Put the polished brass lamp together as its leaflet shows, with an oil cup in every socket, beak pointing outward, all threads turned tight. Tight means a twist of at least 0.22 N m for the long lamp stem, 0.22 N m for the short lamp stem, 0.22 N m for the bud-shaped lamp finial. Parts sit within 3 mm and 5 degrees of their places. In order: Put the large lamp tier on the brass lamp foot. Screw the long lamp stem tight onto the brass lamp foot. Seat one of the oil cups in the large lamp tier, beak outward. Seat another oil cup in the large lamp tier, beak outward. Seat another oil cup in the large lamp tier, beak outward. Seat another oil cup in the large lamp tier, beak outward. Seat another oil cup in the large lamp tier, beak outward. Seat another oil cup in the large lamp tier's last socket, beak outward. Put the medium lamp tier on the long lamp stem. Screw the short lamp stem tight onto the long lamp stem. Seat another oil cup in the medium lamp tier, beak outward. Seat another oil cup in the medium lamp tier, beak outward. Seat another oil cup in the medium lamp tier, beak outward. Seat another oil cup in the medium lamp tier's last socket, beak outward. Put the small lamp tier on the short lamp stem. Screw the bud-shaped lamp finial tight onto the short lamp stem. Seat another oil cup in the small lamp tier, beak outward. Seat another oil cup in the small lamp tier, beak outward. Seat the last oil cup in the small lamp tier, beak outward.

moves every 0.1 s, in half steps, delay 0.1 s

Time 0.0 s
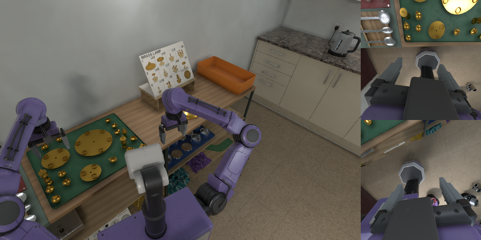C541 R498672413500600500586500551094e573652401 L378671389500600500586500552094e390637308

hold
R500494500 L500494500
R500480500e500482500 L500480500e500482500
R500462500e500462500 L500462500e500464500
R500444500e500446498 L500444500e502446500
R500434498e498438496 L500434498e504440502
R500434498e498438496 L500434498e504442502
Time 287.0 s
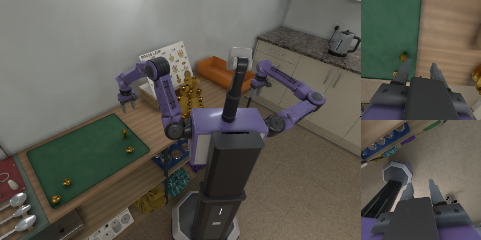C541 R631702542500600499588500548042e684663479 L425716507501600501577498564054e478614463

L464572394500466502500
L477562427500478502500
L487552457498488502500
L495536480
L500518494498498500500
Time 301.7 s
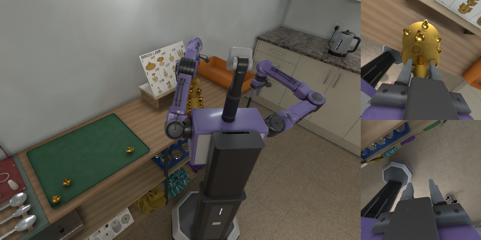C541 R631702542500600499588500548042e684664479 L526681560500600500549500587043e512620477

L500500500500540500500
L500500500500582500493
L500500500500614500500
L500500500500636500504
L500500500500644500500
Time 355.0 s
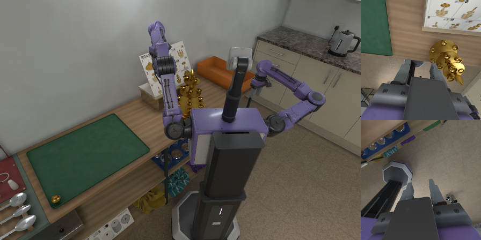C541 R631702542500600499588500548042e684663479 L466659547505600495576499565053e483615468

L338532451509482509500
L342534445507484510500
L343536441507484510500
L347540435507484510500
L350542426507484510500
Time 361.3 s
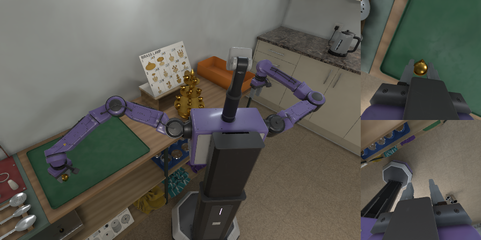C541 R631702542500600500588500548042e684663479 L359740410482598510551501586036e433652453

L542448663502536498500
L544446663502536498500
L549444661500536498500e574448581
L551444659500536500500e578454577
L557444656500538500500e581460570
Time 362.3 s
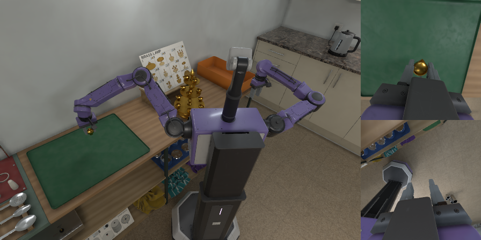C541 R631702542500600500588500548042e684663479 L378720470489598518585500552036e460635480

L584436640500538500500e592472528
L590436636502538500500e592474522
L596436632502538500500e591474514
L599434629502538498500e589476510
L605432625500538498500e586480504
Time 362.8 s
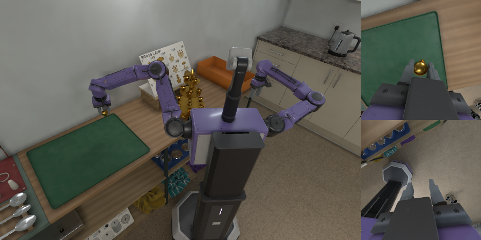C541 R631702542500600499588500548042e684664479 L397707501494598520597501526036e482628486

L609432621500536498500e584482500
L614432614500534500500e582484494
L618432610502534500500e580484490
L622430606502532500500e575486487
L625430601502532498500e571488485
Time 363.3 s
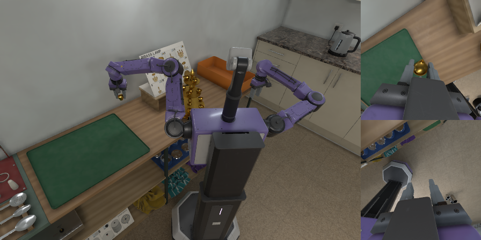C541 R631702542500600499588500548042e684664479 L417695522499598520600501504036e496626486

L631430595500530498500e567490481
L635430591500530498500e556484472
L638432584500528498500e541472457
L640430580502526498500e531468454
L642430574502524498500e521468452
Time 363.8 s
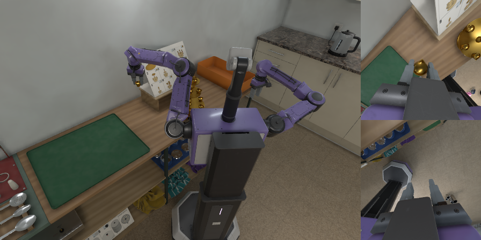C541 R631702542500600499588500548042e684664479 L445681543504598520598500481036e510622480

L645428570502524500500e513472455
L649430564502522500500e503474458
L651430560502522500500e502480468
L652430555502520498500e498484478
L654430551502520498500e495490488
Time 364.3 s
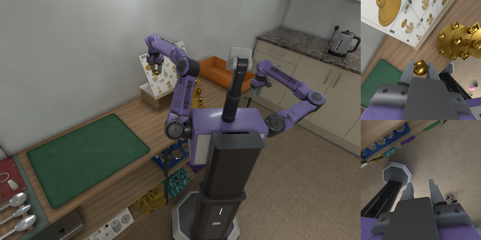C541 R631702542500600499588500548042e684664479 L474668557506598519594501466036e513617473

L656432547502518498500e494496498
L657434541500516498500e492502507
L659440537500514498500e495510518
L661450533502514498500e500516528
L656478529502514498500e502520530
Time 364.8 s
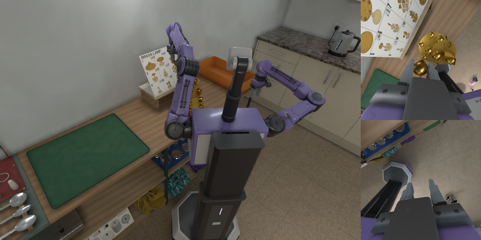C541 R631702542500600499588500548042e684663479 L505656566509598518589500455036e512618475

L644510524502512498500e504520528
L616552518502512498500e501512516
L583586512502510498500e496504506
L549600507502510498500e496498498
L522596502500508500500e490496499
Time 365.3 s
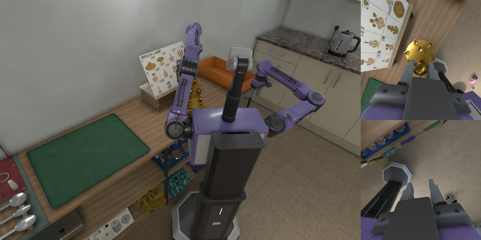C541 R631702542500600499588500548042e684664479 L530663570511598517585500448036e512621478

L506576500500506500500e488496499
L502554498e486496501
L500530498
hold
hold
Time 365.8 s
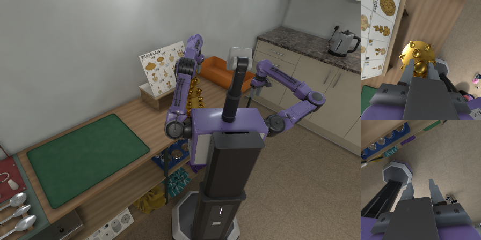C541 R631702542500600499588500548042e684663479 L532676570511598517584500445036e511620478

hold
hold
L498510494
L493522490
L493530488502500500500
L493530490
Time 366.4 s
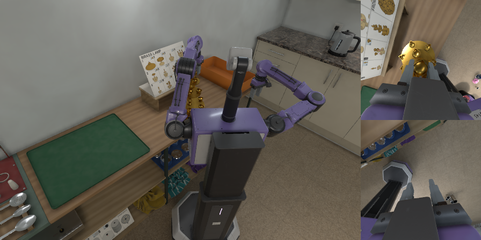C541 R631702542500600499588500548042e684664479 L532678570511598517584500445036e510619477

L496526494
L498520498
L500512500
hold
hold
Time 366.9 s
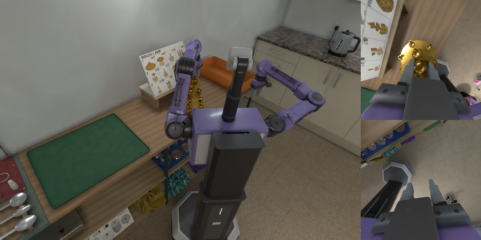C541 R631702542500600499588500548042e684663479 L531682569512598518584500445036e510619476

hold
hold
Le486500503
Le461502509
L498500496498500500500e435504517
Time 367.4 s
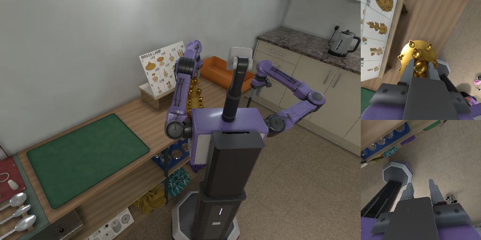C541 R631702542500600499588500548042e684664479 L531683569511598518584501445036e510619477

Le421508522
L498498498e417514524
Le416522528
Le418528530
L498498498500500498510e422534530
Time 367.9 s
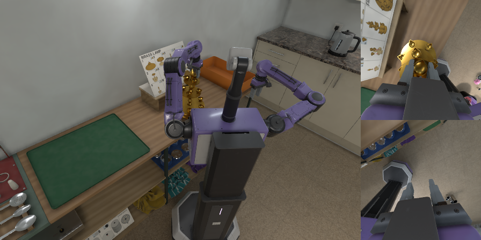C541 R631702542500600499588500548042e684664479 L531683569511598518584500445036e493622482

Le441530522
L498496498
L500494500500500500500
L502492500
L502480500
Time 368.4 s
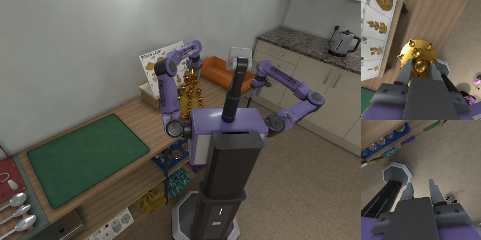C541 R631702542500600499588500548042e684664479 L531682569512598518584500445046e486625484

L502464500
L512450497
L530446494
L563448489
L599454485
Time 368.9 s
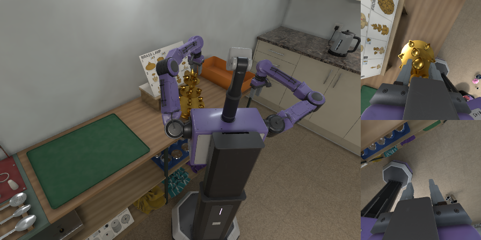C541 R631702542500600500588500548042e684664479 L533675568512598518584500445046e488624484

L633466481
L651478477
L651490475e591522516
L637500476e583528516
L609506482e567528513
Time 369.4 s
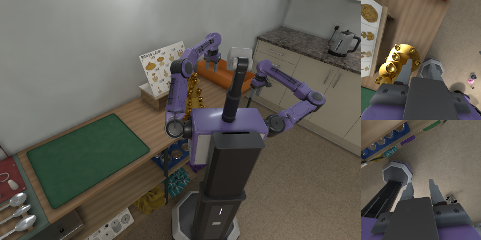C541 R631702542500600500588500548042e684664479 L562669564511598517584500445046e508627486

L581510486
L552508492
hold
hold
hold
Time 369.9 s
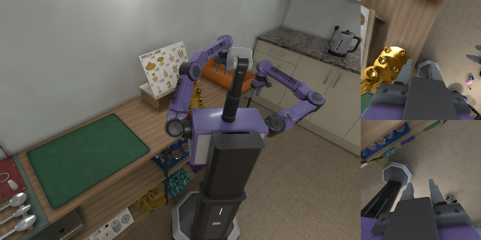C541 R631702542500600500588500548042e684664479 L573670562511598517584500445046e516630487

hold
hold
hold
hold
hold
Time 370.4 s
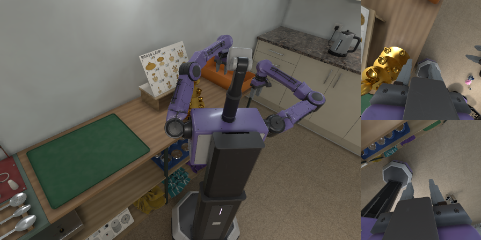C541 R631702542500600499588500548042e684664479 L573670562512598517584500445046e516630487

hold
hold
hold
hold
hold
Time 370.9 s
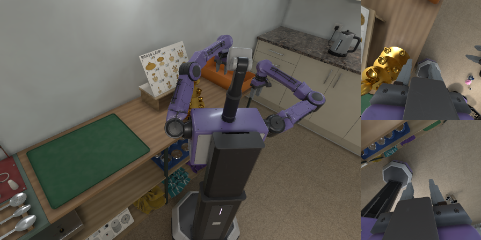C541 R631702542500600499588500548042e684664479 L573670562512598517584500445046e516630487

done
